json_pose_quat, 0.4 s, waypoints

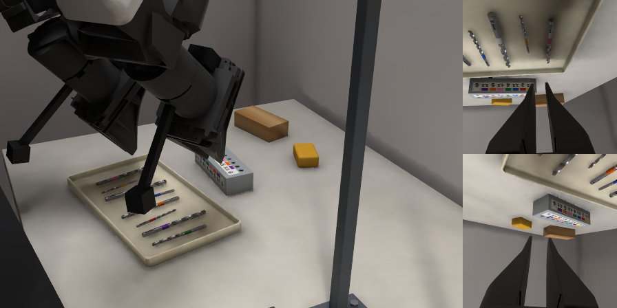R 403 -69 93, 66 38 -65, -48 88 3, 17. L 349 77 58, 66 12 -74, -18 98 0, 12. Camera 84 -642 417, 46 77 -44, 86 -52 0
{"right": {"position": [0.403, -0.069, 0.093], "rotation": [0.402, -0.220, 0.881, 0.117], "gripper": 0.017}, "left": {"position": [0.349, 0.077, 0.058], "rotation": [0.356, -0.084, 0.930, 0.034], "gripper": 0.012}}

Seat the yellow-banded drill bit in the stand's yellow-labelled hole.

{"right": {"rotation": [0.402, -0.220, 0.881, 0.118]}, "left": {"position": [0.345, 0.070, 0.030], "rotation": [0.361, -0.071, 0.929, 0.029]}}
